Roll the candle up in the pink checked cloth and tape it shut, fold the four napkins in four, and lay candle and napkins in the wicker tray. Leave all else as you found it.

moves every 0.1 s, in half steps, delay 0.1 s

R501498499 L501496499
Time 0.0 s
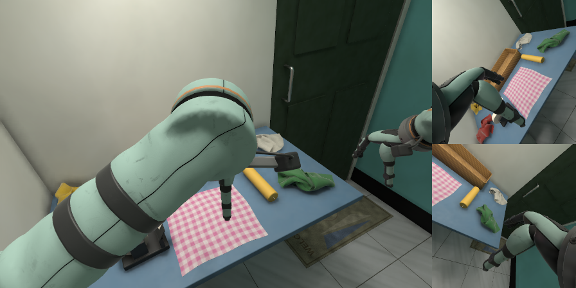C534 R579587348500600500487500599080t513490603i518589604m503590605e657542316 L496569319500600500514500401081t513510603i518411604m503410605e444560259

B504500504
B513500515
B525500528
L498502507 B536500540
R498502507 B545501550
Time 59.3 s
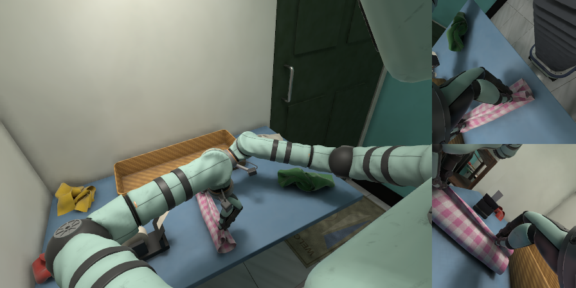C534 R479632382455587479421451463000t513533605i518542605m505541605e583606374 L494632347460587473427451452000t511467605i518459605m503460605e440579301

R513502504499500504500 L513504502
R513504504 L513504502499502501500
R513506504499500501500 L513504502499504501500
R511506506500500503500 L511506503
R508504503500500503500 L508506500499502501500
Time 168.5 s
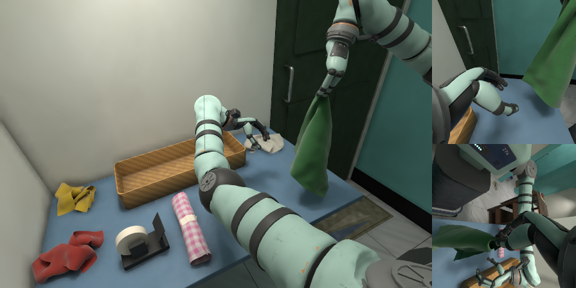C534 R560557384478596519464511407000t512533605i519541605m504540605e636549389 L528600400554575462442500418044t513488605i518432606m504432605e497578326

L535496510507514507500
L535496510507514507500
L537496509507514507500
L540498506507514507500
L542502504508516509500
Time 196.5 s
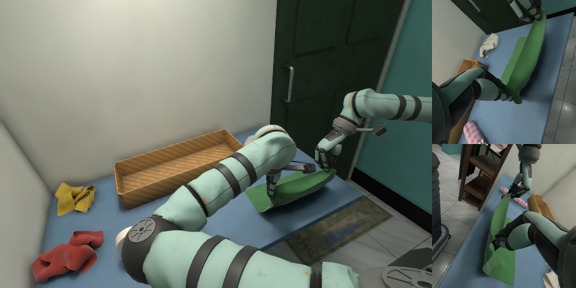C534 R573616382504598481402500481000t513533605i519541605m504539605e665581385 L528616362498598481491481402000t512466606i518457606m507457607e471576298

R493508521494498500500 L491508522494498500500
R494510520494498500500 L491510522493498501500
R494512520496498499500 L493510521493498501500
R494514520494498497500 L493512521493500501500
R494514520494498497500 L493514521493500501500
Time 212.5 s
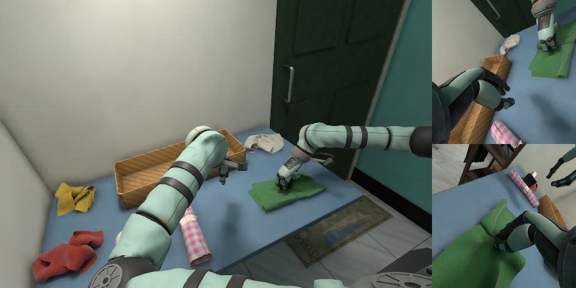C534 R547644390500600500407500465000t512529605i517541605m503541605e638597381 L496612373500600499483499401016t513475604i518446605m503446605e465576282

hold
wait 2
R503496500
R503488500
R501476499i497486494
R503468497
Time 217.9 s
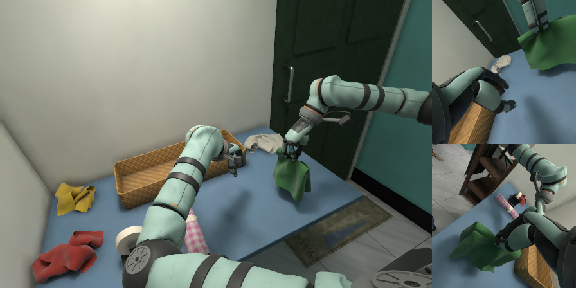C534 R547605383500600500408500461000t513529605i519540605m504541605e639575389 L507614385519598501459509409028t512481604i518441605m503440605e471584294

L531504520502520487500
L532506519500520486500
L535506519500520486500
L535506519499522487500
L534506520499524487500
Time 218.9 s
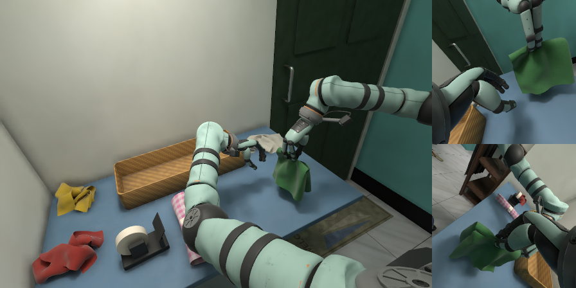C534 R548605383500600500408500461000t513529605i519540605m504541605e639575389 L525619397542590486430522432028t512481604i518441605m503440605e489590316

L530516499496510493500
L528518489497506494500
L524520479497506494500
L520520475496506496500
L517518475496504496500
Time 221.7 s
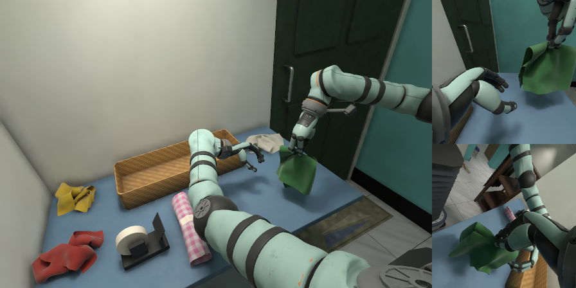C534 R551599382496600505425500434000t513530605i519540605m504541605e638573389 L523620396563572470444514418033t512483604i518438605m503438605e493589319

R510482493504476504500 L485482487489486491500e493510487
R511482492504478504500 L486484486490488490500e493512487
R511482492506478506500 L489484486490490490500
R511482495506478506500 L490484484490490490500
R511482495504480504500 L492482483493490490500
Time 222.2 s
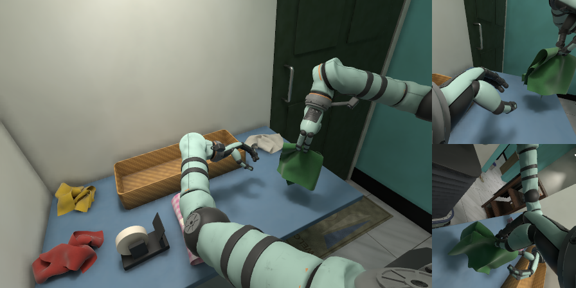C534 R553595380489599508442500419000t513530605i519540605m504541605e638572389 L519615393572563471456510411033t512483604i518438605m503438605e489592314

R510486493503484506500 L496486484494494491500
R506488494501488504500 L497490489496496493500
R506492497501494501500 L500494494
hold
R501498499
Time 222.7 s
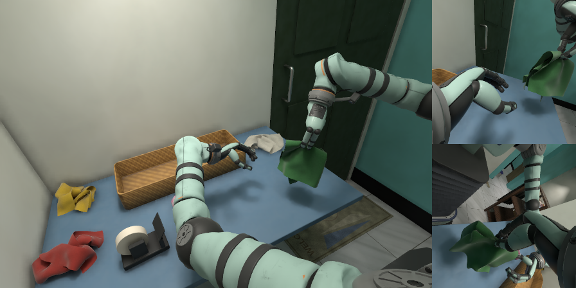C534 R555593380485598509451500413000t513530605i519540605m504541605e639571389 L518613391577557472461509408033t512483604i518438605m503438605e486593310

hold
hold
hold
hold
hold
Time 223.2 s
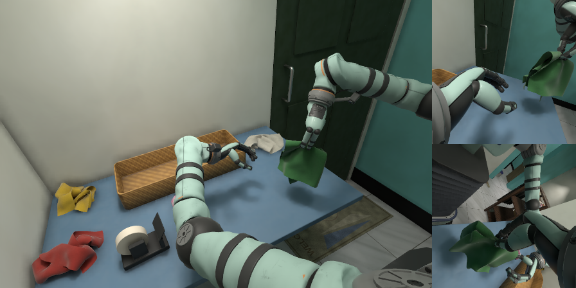C534 R555593380485598509451500413000t513530605i519540605m504541605e638571389 L518613391577557472461509408033t512483604i518438605m503438605e486593310

hold
hold
hold
R497500497499504499500 L499494496500500503500i500501500m500501500
R490506498499510499500 L496494496503500506500
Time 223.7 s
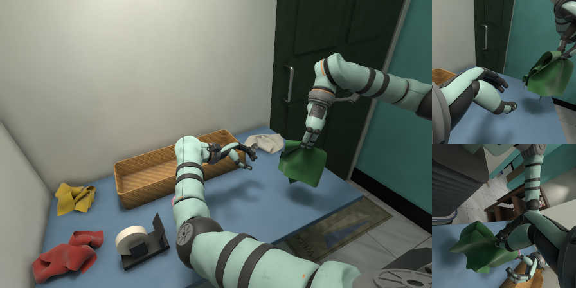C534 R555593380485599508451500413000t513530605i519540605m504541605e638571389 L518613391577557472461509408033t512483604i518438605m503438605e486593310

R484510501497516497500 L493494496503498509500
R482512501496520496500 L492492494504498510500t500499500
R480516503494522497500 L492492494505500511500
R482518504493522498500 L492492494504500513500
R483520505493522498500 L492492494504498513500
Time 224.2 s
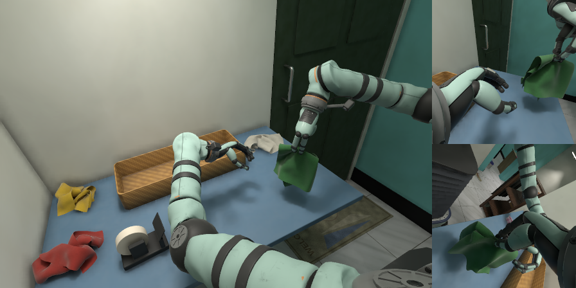C534 R550597381490599506437498423000t513530605i519540605m504541605e636573389 L515612390572565475461508408032t512483604i518439605m503438605e483592308

R483520505493524498500 L493494496504498513500
R483522505494524500500 L493494496504500513500
R483524508493524501500 L493494496504500513500
R484524512490524501500 L494494494504498513500
R486526514489526503500 L497494494504498513500
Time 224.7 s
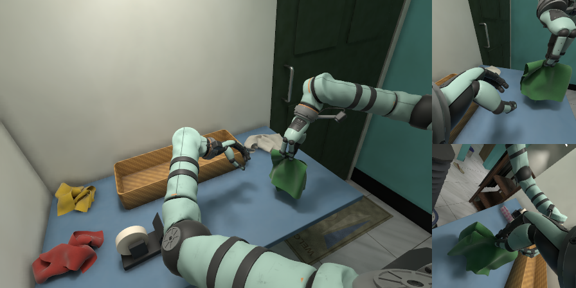C534 R544604383492600500421494439000t513530605i519540605m504541605e635577388 L512612389563574479461507408032t512483604i518439605m503438605e481590306

R487528513490524504500 L497496494504500513500
R490526510491520506500 L497496494505500511500
R497524508493514507500 L497496494505500511500
R508524509494508508500 L496496496504500513500
R518522510496504510500 L499496496504500513500
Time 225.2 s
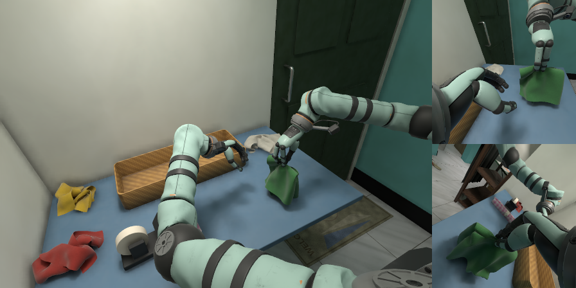C534 R541612386487599493412485456000t513530605i519540605m504541605e636584386 L510612388554582482461506408032t512483604i518439605m503438605e478589303

R527520513497504511500 L499496496504502513500
R534520518497504511500 L497498494504502513500
R536520518496502510500 L499498496504500513500
R535520516496500510500 L500498494504500513500
R534520515496500510500 L500498494504502513500
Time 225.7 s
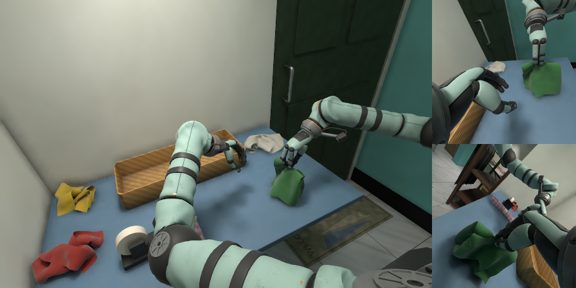C534 R549619391477597490412475459000t513530605i519540605m504541605e645592384 L509612388543589485459505409032t512483604i518439605m503438605e477587302

R531520512496500510500 L500498497504502513500
R531520512496500510500 L501498499505502514500
R531520512494500511500 L503498497504502513500
R528520512494500511500 L503498497504502513500
R528520512496500510500 L503500497504502513500
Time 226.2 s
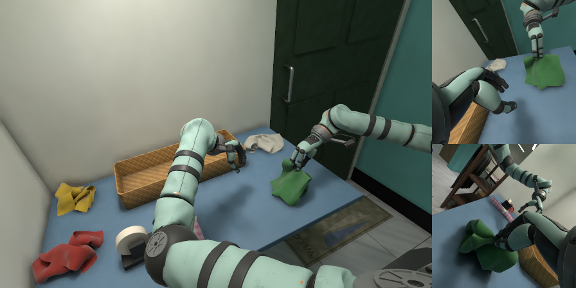C534 R557625395467593485415464461000t513530605i519540605m504541605e653600380 L508613388532594488457503410032t512483604i518439605m503438605e476586301

R531520512497500508500 L503500497505502511500
R531520512497500508500 L504500499505502511500
R530520510496500510500 L504500499504502513500
R531518512496500510500 L504500499504502513500
R531518512496500507500 L506500497505502511500
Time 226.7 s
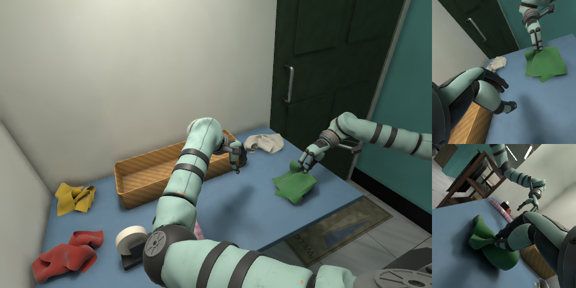C534 R565632398459589481419455462000t513530605i519540605m504541605e659605375 L509614388520598492455502411032t512483604i518439605m503438605e475585300

R531518512496500507500 L506502497505504511500
R531518512497500508500 L504502499504504513500
R530518510498500507500 L506502500504504513500
R528518512497500506500 L508502500505504511500
R528518512497500506500 L508502500505504511500
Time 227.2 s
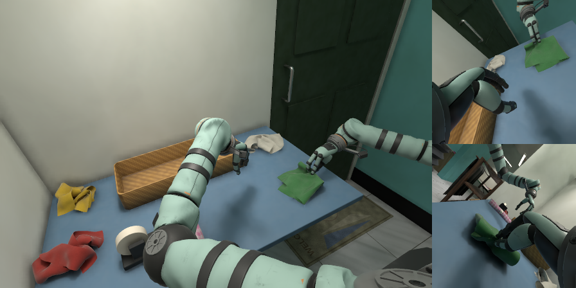C534 R573637402452585478423447464000t512530605i519540605m504541605e662609372 L510615388508600496452501412032t512483604i518439605m503438605e475585301

R525516509499500504500 L507502499504502510500
R521514507500500503500 L506502497504502507500
R515510504499500501500 L504500499503502506500
hold
R501498499
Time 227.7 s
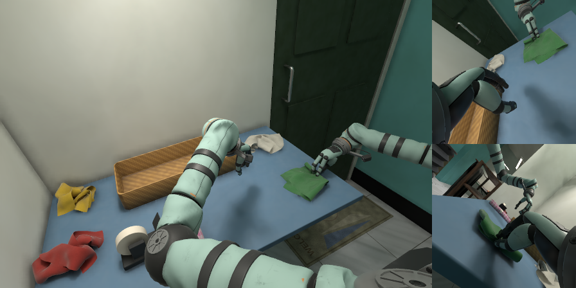C534 R579642405449583476425444465000t513530605i519540605m504541605e663611370 L511616389500600500450500413032t512483604i518439605m503438605e475586301

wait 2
R504496499t502522492i497489495m500495498
R508496503501500499500t501511496i499499499m500503500
R511496503503500494500t500498499i498511501m500511501
R514494503504500493500t500493499i497511500m500512500
R515490504504500493500t500490500i498515500m500513500
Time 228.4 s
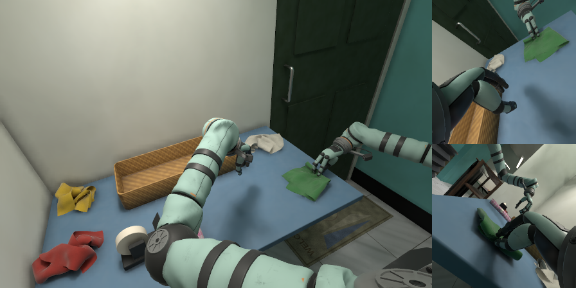C534 R580642405451584477424446465000t513532604i520543606m503545605e664610370 L511616389500600500450500413032t512483604i518439605m503438605e476586301

R515488504504502490500t500493500i499510499m500507500
R514484503506504489500i499505500m500503500
R511482503506504489500 L500498497
R510482502504504490500
R510482502504504490500
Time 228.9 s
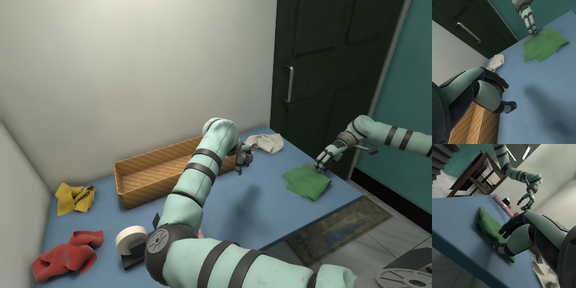C534 R584639407459589483418455464021t513523604i517556605m503556605e668606372 L511616389500600500450500413032t512483604i518439605m503438605e476586301

R508482500503504492500
R508482500503504492500
R507480502503504492500
R507480502503504492500
R507480499503506492500
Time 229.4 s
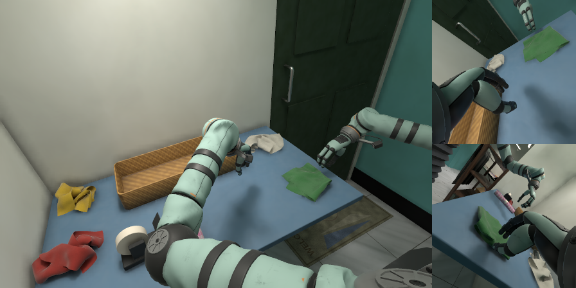C534 R587635408466593487413464466021t513523604i517556605m503556605e672602373 L511617389500600500450500413032t512483604i518439605m503438605e476586301

R507480499503506492500e511476509
R507478499503504492500e508476509
R507478499503504492500
R506478497502506493500
R504476499502506493500
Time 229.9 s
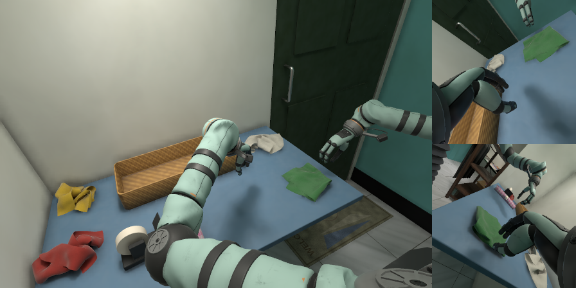C534 R589630409474596491409472469021t513523604i517556605m503556605e676596375 L511616389500600500450500413032t512483604i518439605m503438605e476586301

R503476497502506493500
R501478496503506494500
R501482496501504496500
R503486497500502497500
hold
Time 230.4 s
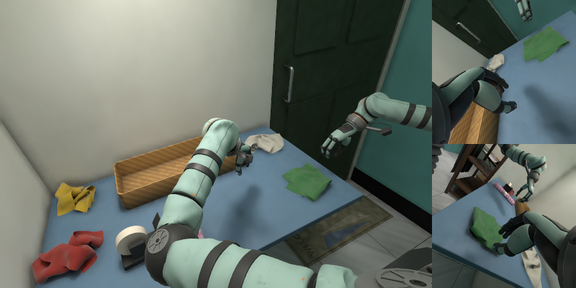C534 R590625409479598494406478474021t513523604i517556605m503556605e678592376 L511617389500600500450500413032t512483604i518439605m503438605e476586301

R500496497
hold
hold
R490496496501504499500t500497500i500503500m500503500 L499494496499498499500
R479496495501510496500 L496492496499496496500
R469498494502516493500 L493490496497494491500
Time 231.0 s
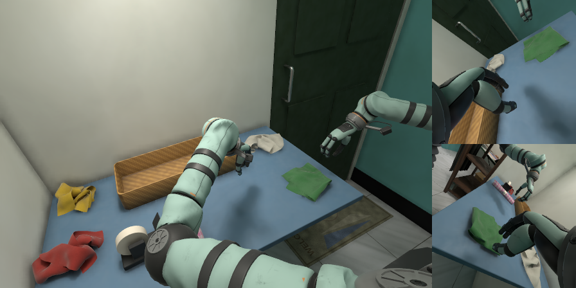C534 R588624408481598495405480477023t513522604i517557605m503557605e678591376 L511616388501600499451500413032t512483604i518439605m503438605e475585301

R460500494502520493500 L490490496496492490500
R455502494502522493500 L489488494495490489500
R455504494502522493500 L490486493495490489500
R455504494502524493500 L490486496495490489500
R456504495500524492500 L490488496495490489500
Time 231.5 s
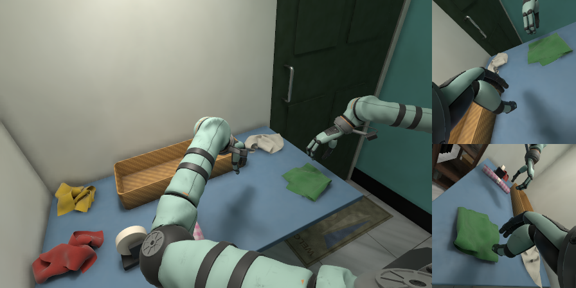C534 R577626407487599499401487496026t513520604i517559605m503559605e672590379 L508614387512599495459500409032t512483604i518439605m503438605e474584300

R456508495500522492500 L490488493495490489500
R458510496502524493500 L490488493496490487500
R459516495502524493500 L490488496496490487500
R459522495499522493500 L490488496496490487500
R460528497499522493500 L492486494496490487500
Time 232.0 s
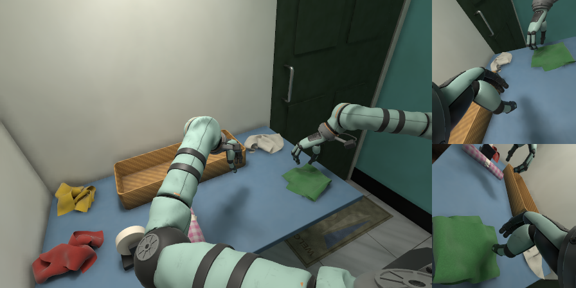C534 R565630407495600501402495519026t513520604i517559605m503559605e661591382 L506611386524597492468500405032t512483604i518439605m503438605e473583298

R466530497500522494500 L492488494496492490500
R475526497500518497500 L493490496497494491500
R482520498500512497500 L496492496499494493500
R490508498
R499500499
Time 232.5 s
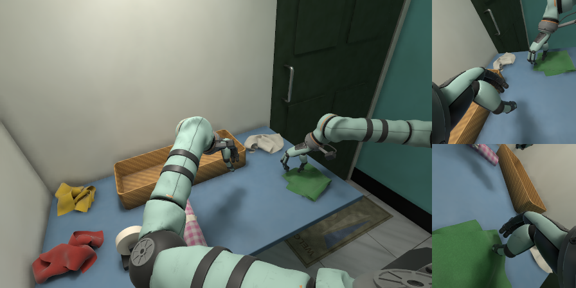C534 R557638407500600500406500534026t513520604i517559605m503559605e651594382 L504609385533594491474500403032t512483604i518439605m503438605e472583296

L503496497
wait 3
R501502499
R501506499
R503510497
R501514496
